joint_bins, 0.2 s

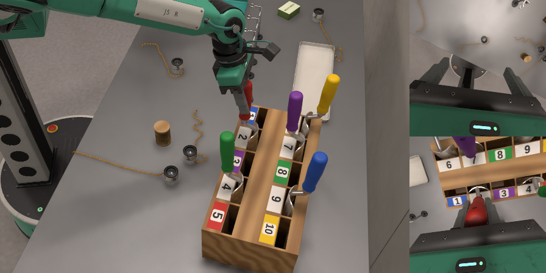R joints -34 133 14 98 109 -50 50, 621 -483 244, 26 -14 -95, -39 -92 2, 29. L joints 116 14 -87 94 -65 97 -98, 501 -30 409, 0 0 -100, 0 -100 0, 110. Torso joints 633. Camera 460 -1161 942, 7 65 -76, 99 -11 -1

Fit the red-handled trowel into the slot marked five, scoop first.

135 129 129 126 134 121 123 0 128 128 128 128 128 128 128 255 128
